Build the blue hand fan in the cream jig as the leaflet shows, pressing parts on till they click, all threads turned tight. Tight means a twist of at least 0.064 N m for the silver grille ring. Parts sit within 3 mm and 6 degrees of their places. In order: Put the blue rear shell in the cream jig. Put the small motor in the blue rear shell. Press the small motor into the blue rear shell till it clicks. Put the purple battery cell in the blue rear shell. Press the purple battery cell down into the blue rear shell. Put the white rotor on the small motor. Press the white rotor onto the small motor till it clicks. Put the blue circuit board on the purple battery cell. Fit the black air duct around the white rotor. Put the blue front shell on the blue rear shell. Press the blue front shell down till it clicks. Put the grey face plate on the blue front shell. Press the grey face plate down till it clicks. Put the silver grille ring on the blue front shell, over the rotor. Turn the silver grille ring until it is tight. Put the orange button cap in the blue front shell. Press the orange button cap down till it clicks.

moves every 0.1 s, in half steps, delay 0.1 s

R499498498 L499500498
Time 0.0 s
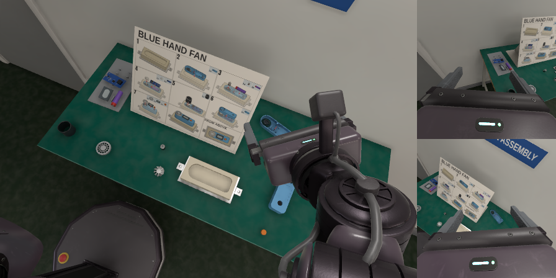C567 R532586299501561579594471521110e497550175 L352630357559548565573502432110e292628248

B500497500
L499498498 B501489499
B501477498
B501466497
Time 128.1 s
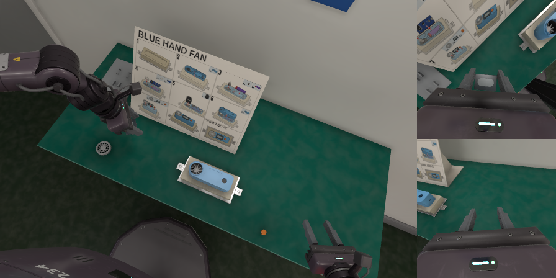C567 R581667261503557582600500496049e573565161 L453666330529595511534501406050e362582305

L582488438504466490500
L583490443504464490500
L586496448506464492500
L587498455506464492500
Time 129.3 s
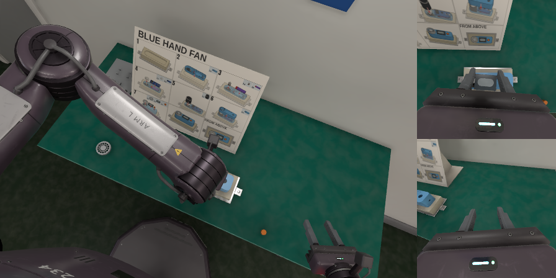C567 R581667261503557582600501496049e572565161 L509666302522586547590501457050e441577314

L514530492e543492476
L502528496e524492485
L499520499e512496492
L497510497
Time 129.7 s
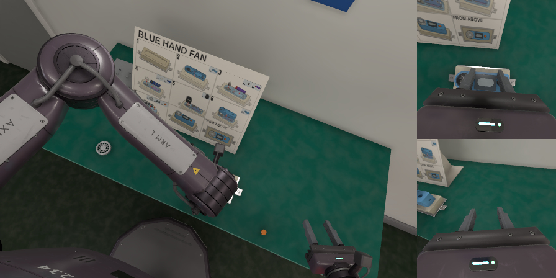C567 R581667261503557582600500496049e573565161 L512673301520585549592500461050e451575308

R499498499 L497504497
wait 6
L496498498
hold
hold
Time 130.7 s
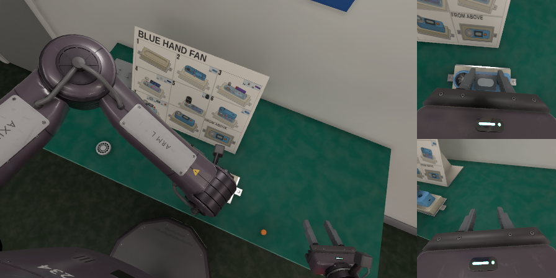C567 R581667261503557582600501496049e573565161 L512674301521585548592500460050e451575308

L497498500
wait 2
L497506500501498499500
L496512501501496499500
L496514501
L499510501
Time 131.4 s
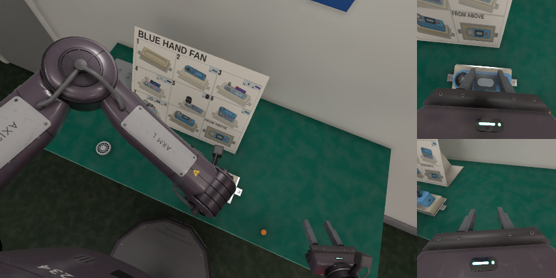C567 R581667261503557582600501496049e573565161 L512675301520585549592500462050e452576308

L497506500
hold
hold
L496500498500500500510
L496500498500500500504
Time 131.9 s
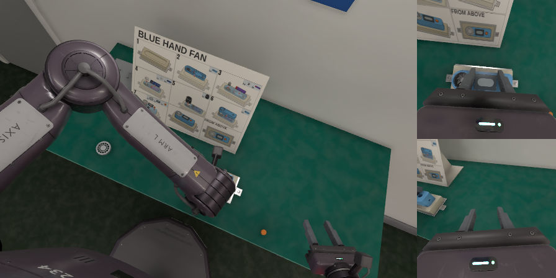C567 R581667261503557582600501496049e573565161 L512677301520584549592500462050e452577308

hold
hold
L494498500
L494490500
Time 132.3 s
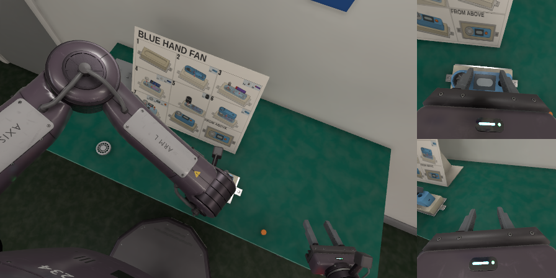C567 R581668261503557582600501496049e573565161 L512677301520584550592500462055e452577308

L496486493
L492490480
L491496476
L493498487
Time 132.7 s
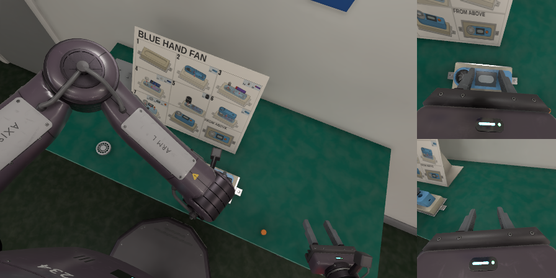C567 R581667261503557582600501496049e573565161 L511675299520585549592500462054e452576308

hold
hold
L497498500500498500474
hold
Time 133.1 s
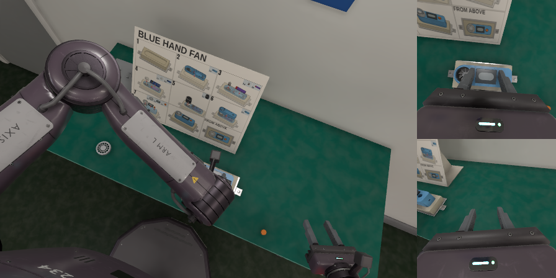C567 R581667261503557582600500496049e573565161 L510675298520585549593500462054e452576307

hold
hold
hold
hold
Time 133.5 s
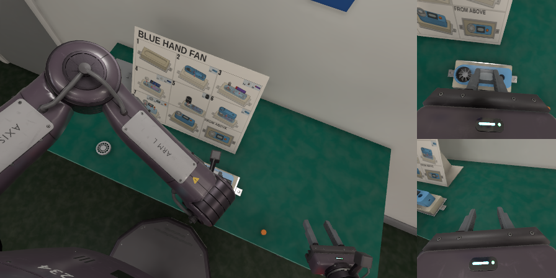C567 R581667261503557582600501496049e573565161 L510675298520585550593500463028e453576307

L499504499
L497514497
L497520494
L496526493
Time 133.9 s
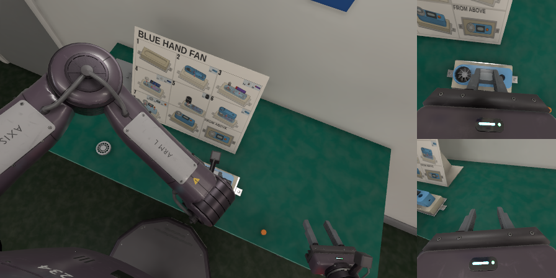C567 R581667261503557582600500496049e573565161 L511676298520584550593500463028e453577307

L496530493
hold
hold
L496508493
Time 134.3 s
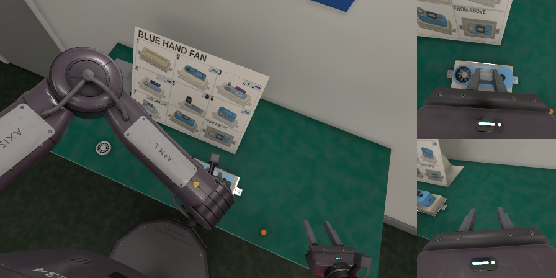C567 R581667261503557582600500496049e573565161 L511676298520583552593500463028e454578306

L496490493
L492474494493502501500e491474508
L484462498496502501536e486460508
L463472505496504501500e468466519
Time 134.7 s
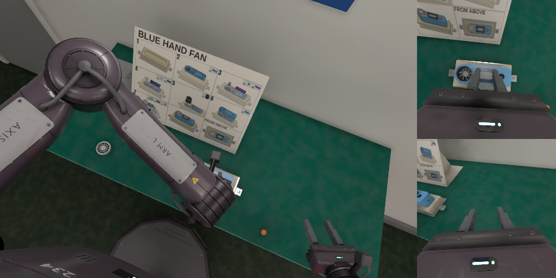C567 R581668261503557582600501496049e573565161 L510673297520585549593500462028e453575307

L443486513491508503500e445474533
L422494522489512505500
L407494528486514508500
L400496526483514508500
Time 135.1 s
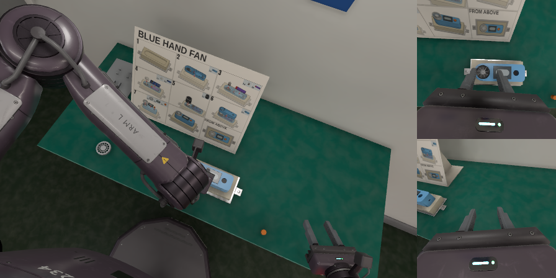C567 R581667261503557582600501496049e573565161 L496670301520589542590500456054e441569314

L400496523484514507500
L400500523486514508500
L400504523487514510500e377486504
L402508525487514510500
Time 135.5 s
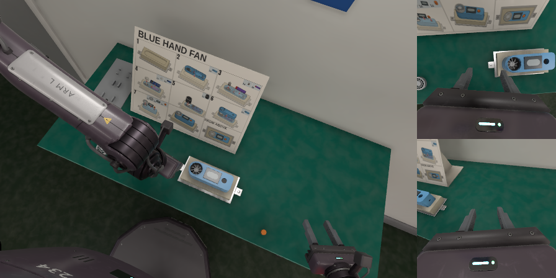C567 R581667261503557582600500496049e573565161 L474670306518594529584500446064e412564320

L402512525486514511500e369518484
L400516526486514511500e363542473
L400520526487514510500e375544462
L400524526488514511500e399538458
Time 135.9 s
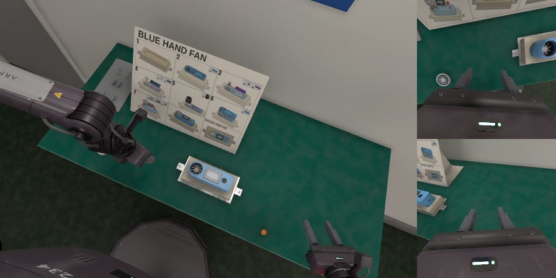C567 R581667261503557582600501496049e573565161 L453673312514598517578500437064e383568317

L402528525488514511500e418534457
L403530526488514511500e432526457
L405532525490514512500e447518462
L413528522491514511500e458518468
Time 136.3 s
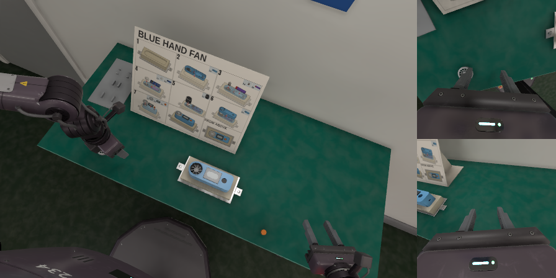C567 R581667261503557582600501496049e572565161 L432679318507600507571500430064e363575307

L425524519493512510500e470516474
L446518516496508507500
L466510508496504504500
L483504502
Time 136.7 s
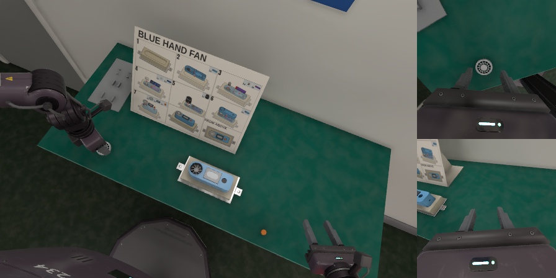C567 R581667261503557582600500496049e573565161 L417684322501600501565500424064e356578301

hold
hold
hold
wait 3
L501500499
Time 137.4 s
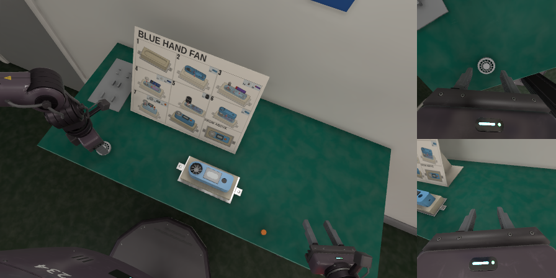C567 R581667261503557582600500496049e573565161 L416685322500600500565500424064e355578300

hold
hold
hold
L499512499
L500524500
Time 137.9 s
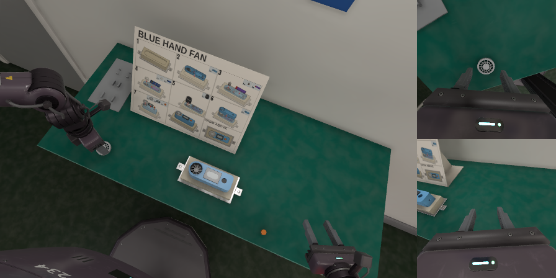C567 R581667261503557582600500496049e573565161 L417685322500600500565500424064e356578300

L499534501
L499538499
L499530499500502500500
L499520499
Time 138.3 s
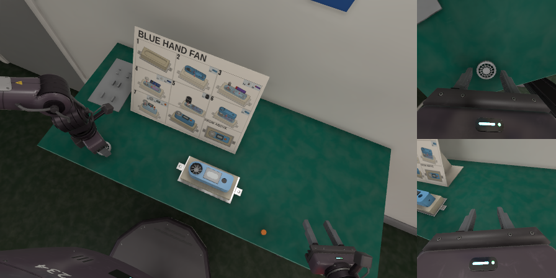C567 R581667261503557582600500496049e573565161 L417692322500600500565500424064e358580302

hold
L499502499
L500498500500498500482
hold
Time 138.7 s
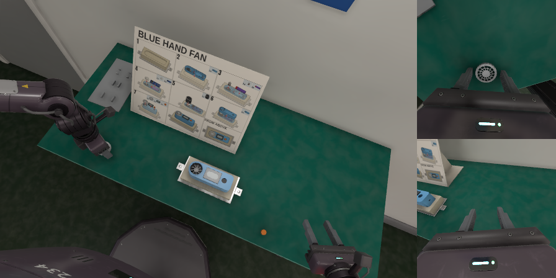C567 R581667261503557582600500496049e573565161 L417695322500600500564500424064e359581303

hold
hold
hold
hold
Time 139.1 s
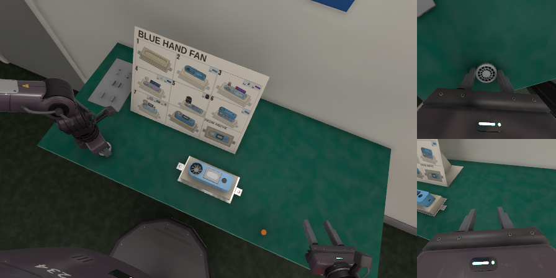C567 R581667261503557582600500496049e573565161 L417694322500600500565500424048e359581303

hold
L499500499500500500497
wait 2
L499478499
L500454497
L510442496
L523440492500502500500
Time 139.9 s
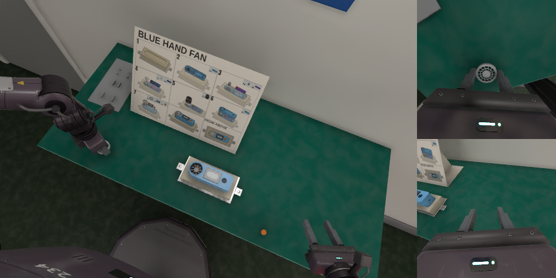C567 R581667261503557582600500496049e573565161 L417690322500600500565500424048e358580302

L546452487e526482525
L567468480
L584476475
L595480473500502500500
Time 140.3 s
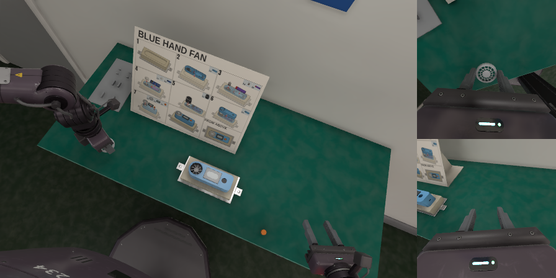C567 R581667261503557582600500496049e573565161 L427679320500600500564500423048e362577306

L600482471
L601482470500502500500e605494546
L601480470500502500500
L601480473500502500500
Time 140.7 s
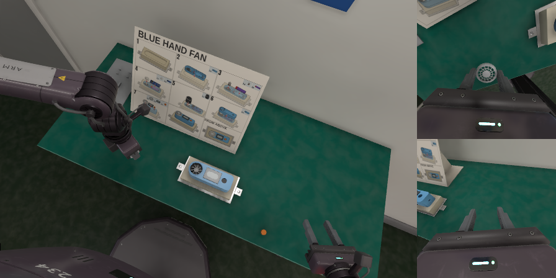C567 R581667261503557582600500496049e573565161 L449675314500600500563500423048e382576317

L600482471499502499500
L598482473e606494510
L600480471501502499500e610476503
L598480473e609470493
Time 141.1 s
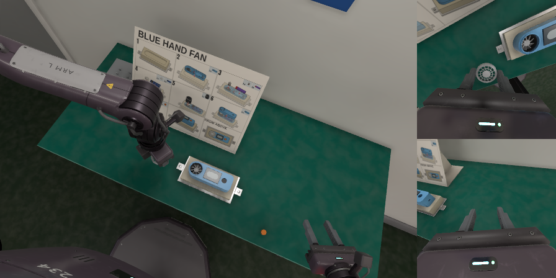C567 R581667261503557582600501496049e573565161 L472671308499600500563500422048e405575322

L590484475500502500500e599470485
L577488476499502499500e584478481
L557500484500502497500
L534518490
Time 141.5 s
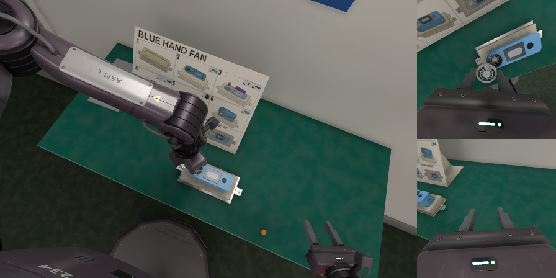C567 R581668261503557582600501496049e573565161 L492668302500600500561500421048e427569319

L514526495
L503528497
L499516499
L497504500500500500500
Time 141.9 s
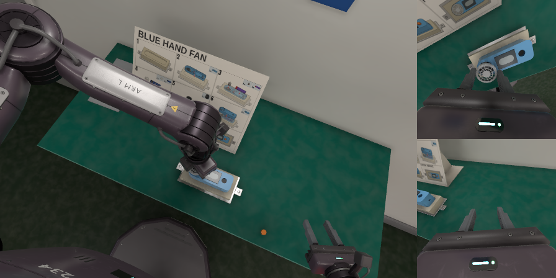C567 R581667261503557582600500496049e572565161 L497673301500600500561500421048e432572317

hold
hold
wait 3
L496498498
hold
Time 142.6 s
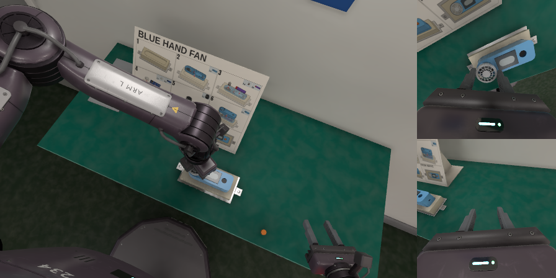C567 R581667261503557582600501496049e572565161 L497674301500600500561500421048e433572317

hold
hold
L497506500
L499514501
L500516500
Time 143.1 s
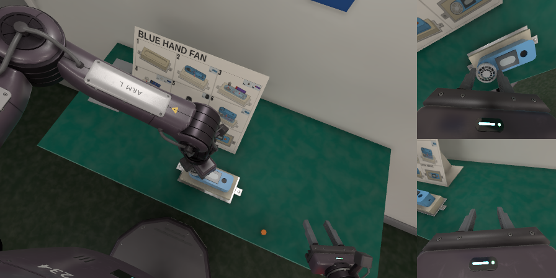C567 R581667261503557582600501496049e572565161 L497675301500600500561500421048e432573318

L499512499
hold
hold
L496502498500532500500
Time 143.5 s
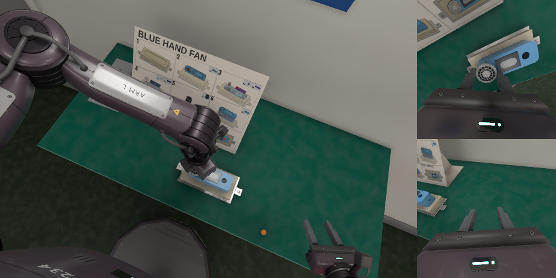C567 R581667261503557582600501496049e572565161 L497677301500600500561500421048e433574317

L496502498500564500500
L496500498500586500500
L496500498500598500500e516466490
L496500498500604500500
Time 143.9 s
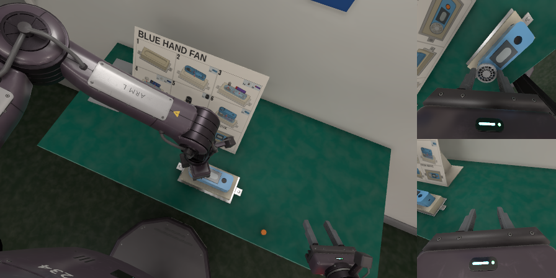C567 R581668261503557582600501496049e572565161 L497677301500600500515500401048e434571317

L496500498500606500500
L496500498500604500500
L497500500500604500500
L497500500500604500500
